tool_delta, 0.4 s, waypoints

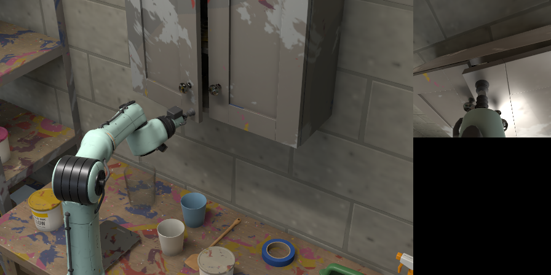R -58 995 1607, 69 -1 72, -72 -5 69, 0. Camera 2448, -1 56 83, 100 2 0

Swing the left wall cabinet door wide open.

R500511423529499500500
